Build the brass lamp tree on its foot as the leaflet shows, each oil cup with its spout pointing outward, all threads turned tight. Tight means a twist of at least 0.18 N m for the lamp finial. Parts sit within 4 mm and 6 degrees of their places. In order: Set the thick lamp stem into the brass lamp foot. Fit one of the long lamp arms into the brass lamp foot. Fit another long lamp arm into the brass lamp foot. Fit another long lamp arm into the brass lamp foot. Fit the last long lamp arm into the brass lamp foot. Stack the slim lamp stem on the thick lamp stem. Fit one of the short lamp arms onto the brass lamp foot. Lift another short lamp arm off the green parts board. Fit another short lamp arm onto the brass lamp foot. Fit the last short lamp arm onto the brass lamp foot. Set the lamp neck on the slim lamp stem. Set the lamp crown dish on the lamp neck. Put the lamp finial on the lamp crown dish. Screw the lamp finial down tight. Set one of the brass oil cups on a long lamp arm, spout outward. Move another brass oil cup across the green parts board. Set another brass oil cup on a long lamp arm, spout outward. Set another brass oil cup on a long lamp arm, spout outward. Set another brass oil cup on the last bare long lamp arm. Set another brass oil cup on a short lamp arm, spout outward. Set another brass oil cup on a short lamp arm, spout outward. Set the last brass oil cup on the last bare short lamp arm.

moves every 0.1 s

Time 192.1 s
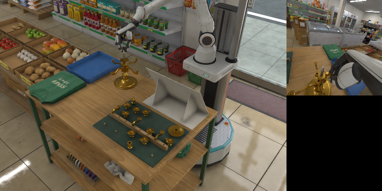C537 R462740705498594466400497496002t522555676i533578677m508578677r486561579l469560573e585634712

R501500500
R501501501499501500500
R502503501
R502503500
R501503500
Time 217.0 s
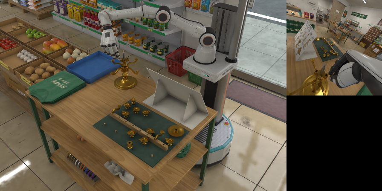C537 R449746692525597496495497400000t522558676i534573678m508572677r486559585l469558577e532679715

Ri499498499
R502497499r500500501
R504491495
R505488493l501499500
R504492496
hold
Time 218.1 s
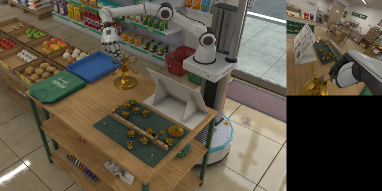C537 R453739685524597496496497400000t522558676i533573678m509572677r486558586l470557578e536671712

R525503453500495503500t500484501i501514501m500514501r500501505l501497504
R528506447500494504500i500512500m500515500r500501504l500498504
R530509444500492505500i499509499r500500503
R531509444499490506500r500499502l500501502
R531509445499489507500
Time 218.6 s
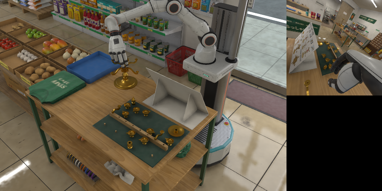C537 R466744657517599500510498400027t522542677i534590678m509591678r486558592l469554584e547657699

R531509444498489507500r500499502
R531509444498489507500
R530509445497489507500
R530510444497489507500
R529510445497489507500
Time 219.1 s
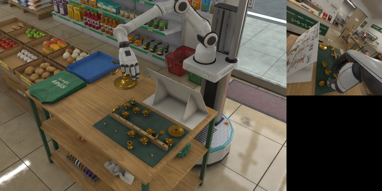C537 R481750626504600500531498405028t522542677i534591678m509592678r486557594l470555584e556651687

R530510444496489507500
R529509446496489506500
R530509447496489506500
R530510444495488506500
R530511445495488506500
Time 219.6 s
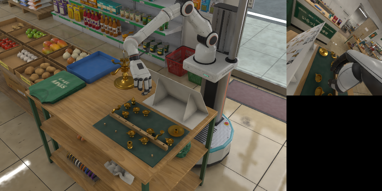C537 R496756595493600494551499414028t522542677i534591678m509592678r486557594l470555584e561652675

R529511445494489506500
R529510445494489506500
R529510446494489506500
R528510446494489505500
R527510448495491504500
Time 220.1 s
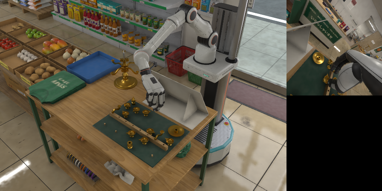C537 R511762564485598484568498426028t522542677i534591678m509592678r486557594l470555584e564658661

R523511453495493503500
R520513458496495502500
R512518468497497501500
R507522474497498501500
R501523485
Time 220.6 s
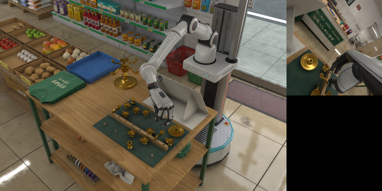C537 R520771543483596479574498433028t522542677i534591678m509592678r486557594l470555584e564669649

R498519492
R497511497
R499503500
hold
hold
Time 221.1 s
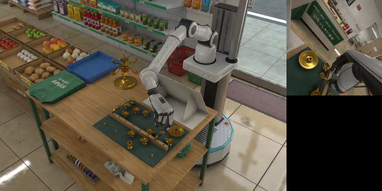C537 R520777540483596478574498433028t522542677i534591678m509592678r486557594l470555584e563673647

hold
hold
R499499502
R498499503
hold
hold
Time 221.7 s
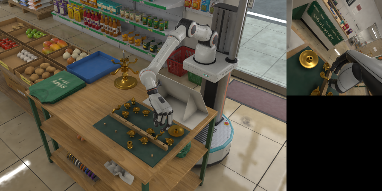C537 R519777540483596478574497433028t522542677i534591678m509592678r486557594l470555584e563673647

hold
R499508499t500504500i500497501m500496500
R498518497
R497524495t500502500i500501500m500499500
R496523495t500506499i500498499m500497499r500500499l501501499
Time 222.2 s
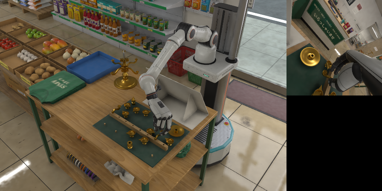C537 R518785539483596478574498433023t522545677i534590678m509589678r486557594l470555584e561678645

R497518496t500501500i500498500m500499500r500499500l501500500
R498512498t500502500i500497500m500497500
R499505500t499503500i500496500m500496500l500500501
R500502501t500504500i500494500m500495500
Rt500504500m500495500
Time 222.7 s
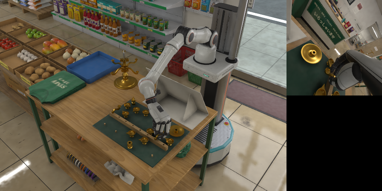C537 R517790537483596478574497433011t521550677i534584678m509583678r486557594l470555585e560684643

R500499501t500504500i500495500m500496500r500501500
Rt500504500i500494500m500495500
Rt500499500i500494500m500495500
Rt500499500i500494500m499500500
Rt500506498i499497499m500498499r500500499
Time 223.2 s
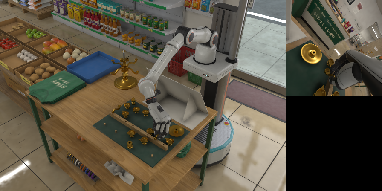C537 R517790537483596478574497433006t522550677i534577679m509579678r486557594l470555585e560684643

Rt501518495i498495497m499494497r500500496l500501497
Rt502527490i497491495m499489494l501500496
Rt503527490i497488495m499489494r500500496l501501496
Rm499488494r500500496l501501496
Ri498487495r500500496
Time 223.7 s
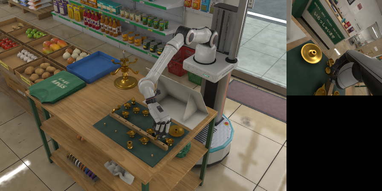C537 R517790537483596478574497433002t521555676i533578678m508578677r486557588l470557579e560684643

Rr499500496l501501497
Rr499501496l500501497
R501498501
Rr500501496l500501497
hold
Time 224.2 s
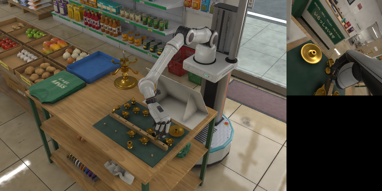C537 R517790537483596478574497433002t521555676i534578678m508578677r486558582l469559575e560684643

Rr500501497l500501497
hold
R500495501r500502498
R500490502
R500485502
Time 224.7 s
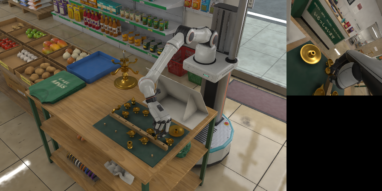C537 R517788537483596478574497433002t521555676i534578678m508578677r486560580l469559572e560683643

R501484502
R500481503
R498474506500501500500
R495470513500504500500
R492471522500506500500
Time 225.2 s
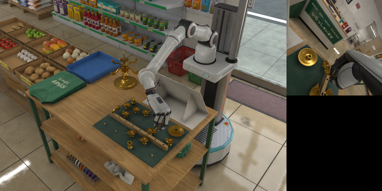C537 R516775541482596478571497430002t521555676i534578678m508578677r486560580l469559572e562674647

R488476533500509499500
R483478543501514499500
R480478550501520499500
R480478551501524499500
R479479552501528500500
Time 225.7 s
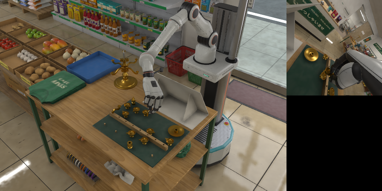C537 R506764566477596485543496410002t521555676i534578678m508578677r486560580l469559572e567654663

R479479553501529500500
R480479552501529500500
R480479551501530500500
R479478552501530500500
R480479549501528500500
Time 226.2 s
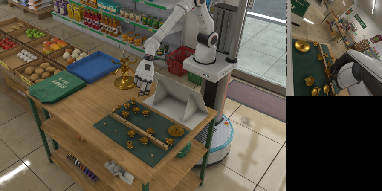C537 R494752594474596499488495401002t521555676i534578678m508578677r486560580l469559572e580639682

R481481546502526500500
R483484540502523500500
R485485535501520501500
R486486534501519501500
R486486534501519500500
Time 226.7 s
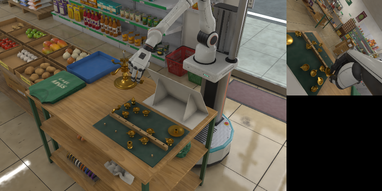C537 R486744615476597509449495414002t521555676i534578678m508578677r486560580l469559572e589633691

R486486532502519500500
R485485533502519500500
R484485536501521500500i496486495r499501499
R482484539501522501500
R481483541502523501500
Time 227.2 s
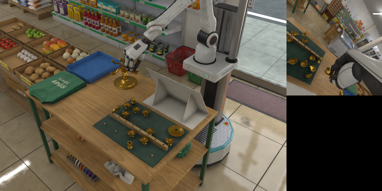C537 R478737635482597517420496440002t521554676i533578678m508578677r486561579l469559572e594632696

R478479547502527500500
R477478550502528500500
R477478551502528501500
R479482547502524501500
R482488542502518500500
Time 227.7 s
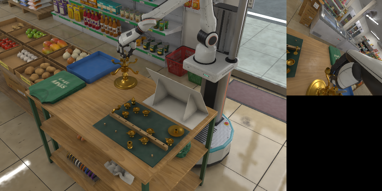C537 R467727662492597523401496483002t521554676i533578678m508578677r486561579l469559572e594631698

R485496537502513500500
R487503532502509501500
R490511528502506501500
R494519522501505501500
R496523518
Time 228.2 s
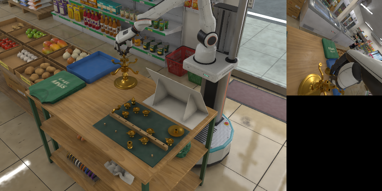C537 R462733677496597524400496498002t521554676i533578678m508578677r486561579l469559572e590632698

R498521511501501501500
R500515506501501500500
hold
R501500501
hold
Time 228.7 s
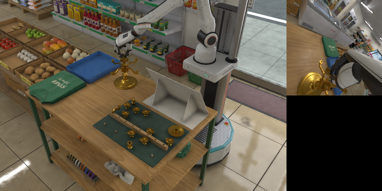C537 R462739679496597525400496498002t521554676i533578678m508578677r486561579l469559572e587633698

Rt502524491r500501500
hold
hold
R501499499
hold
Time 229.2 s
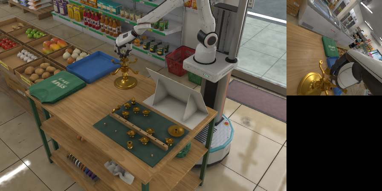C537 R462739679496597525400496498002t521554676i533578678m508578677r486561579l469559572e587633698

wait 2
R501500500
R502503500500499501500
R502505500
R501504500
R501503500
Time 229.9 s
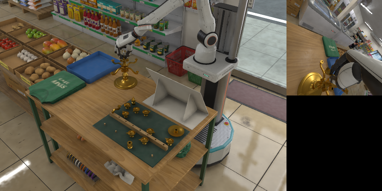C537 R462741679495597525400496497002t521554676i533578678m508578677r486561579l469559572e587633698

R501502500
R501502501
R501502501
R501502500
R501502500
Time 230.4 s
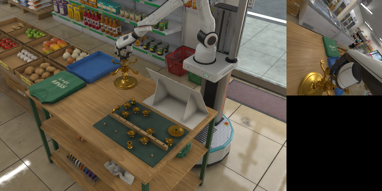C537 R462742679495597525400496497002t521554676i533578678m508578677r486561579l469559572e586633698

R501502500
R501499500
R501499501
hold
hold
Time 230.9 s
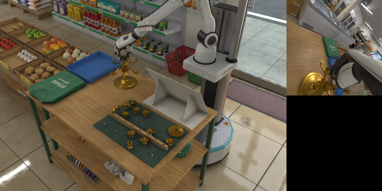C537 R462742679495597525400496497002t521554676i533578678m508578677r486561579l469559572e586633698

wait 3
R501498501
R501496501499499500500
R501496501
R502497501499500500500
R502499500
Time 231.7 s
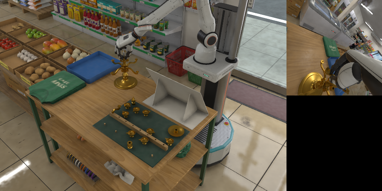C537 R463742679495597524400496497002t521554676i533578678m508578677r486561579l469559572e587633698

R501500500499500500500
R501501500
R501502501
R501502501
R501502501
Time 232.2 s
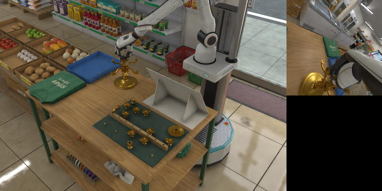C537 R463742679495597523400496497002t521554676i533578678m508578677r486561579l469559572e587633698

R501499500
hold
hold
hold
hold
Ri498486494m500489495
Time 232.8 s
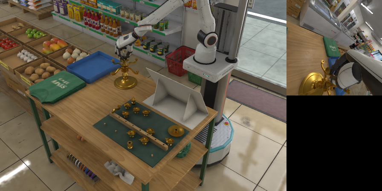C537 R463742679495597524400496497002t521554676i533578678m508578677r486561579l469559572e587633698

R501498501
R501497501
R500497501500500499500
R499497500499500499500
R499498500
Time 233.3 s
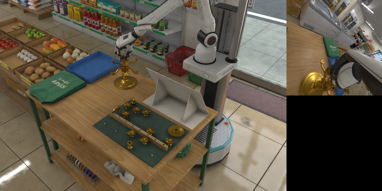C537 R462742679496597523400497497002t521554676i534577678m509578678r486561579l469559572e587633698

R500499501
R500501501499500500500
R501502500
R501502500
R501502500
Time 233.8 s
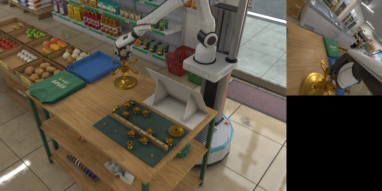C537 R462743679496597522400497497002t521554676i534577678m509578678r486561579l469559572e586633698

hold
R501501500
hold
hold
hold
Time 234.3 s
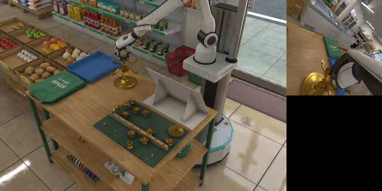C537 R462743679496597522400497497002t521554676i534577678m509578677r486561579l469559572e586633698

R501499500500500501500
R502500500499500502500
R502502500
R501503501499500501500
R501504501499499500500
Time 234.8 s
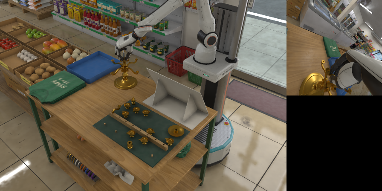C537 R462744679494597522400495497002t521554676i534577678m509578677r486561579l469559572e587633698

R501504501498500500500
R501504501
R501503499502500500500t504524491
R501502498505500500500
hold
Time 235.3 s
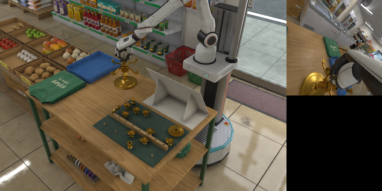C537 R462746679494597524400495496002t521554676i534577678m509578677r486561579l469559572e585634698

hold
hold
Rt502515495i498492497m499493497
Rt500503499i500499499m500499499
Rt500499500i500501500m500501500
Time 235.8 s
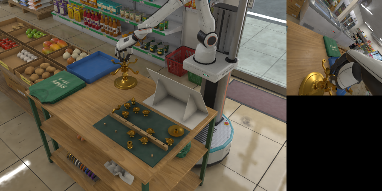C537 R462746679494597524400495496004t521553676i534578678m509579677r486561579l469559572e585634697

Rt500499500i500501500m500501500
Rt500498500i500502500m500502500
R501500500t500498500i500502500m500502500
Rt500493500i500510500m500508500r500498503l501498503
Rt500494500i499508500m500507500r500499505l501497504
Rm500505500r500496506l501497508
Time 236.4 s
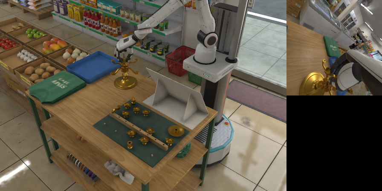C537 R462747679494597524400495496018t521547677i534587678m509586677r486559582l469557575e585634697

Ri500501500r500498508
R501495500r500500506l500500505
R501484500r500501505l500500504
R501475500r500500503
R501472498r500500503l501500502
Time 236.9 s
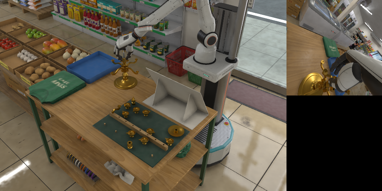C537 R462741679494597524400495496021t521545676i534588678m509588678r486558591l469556583e588633698

R501475494499501500500t500496500i500504500m500504500r500499502l501500501
R500483488
R499492483498502500500r500499501
R498501477497504500500
R497510470495507500500
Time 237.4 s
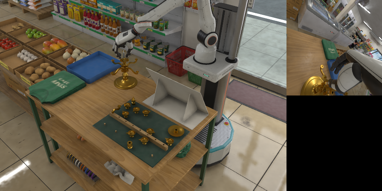C537 R462734671495598521400494501029t521541676i534592678m509591678r486557594l470556584e588633697

R497517462492511500500
R497521454490515500500
R497522450489516501500
R497524448488516502500
R497524449489517503500
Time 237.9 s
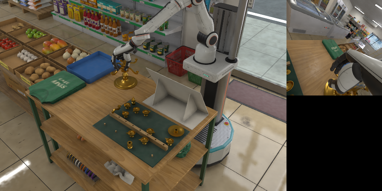C537 R459745645497600504404496528029t521541676i534592678m509592678r486557594l470556584e576639685

R497525448489517504500
R498525447489517505500
R498523451489516506500
R499522454490514506500
R499521459492512505500
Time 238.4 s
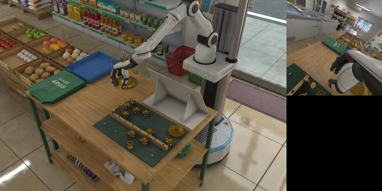C537 R457759616486598487418496557029t521541676i534592678m509592678r486557594l470556584e567651669

R498520466494510504500
R497522472495508504500
R496524479496505503500
R496524484497502502500
R495521490499501501500
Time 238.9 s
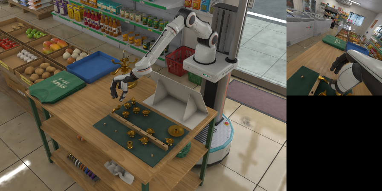C537 R454772601478596482427496568029t521541676i534592678m509592678r486557594l470556584e562663657

R496516495
hold
hold
R501498501
hold
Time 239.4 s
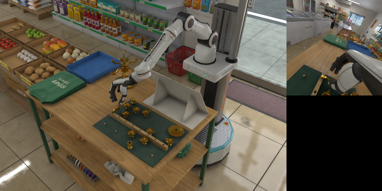C537 R453776600478596482427496568029t521541676i534592678m509592678r486557594l470556584e560666655

R499503500t500504500i500496500m500496500
R497511499499500500500t501505499i499498499m500499499r500500499
R495519498t500501500i500499500m500500501r499500500
R494524497t500501500i500499500m500499500r499500500
R494522496t501510498i499495499m500495499r500501498l500500498
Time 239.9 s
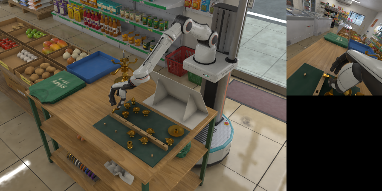C537 R451784598478596481427497568024t521544676i534590678m509590678r485557594l470556584e557672653

R496517497t500499500i500499500m500499500r501500500l500500501
R498510499t500502501i500496501m500496501
R500504500t499499501m500497501l501500501
R500501500i500495500m500495500
Rt500505500i500493500m500494500
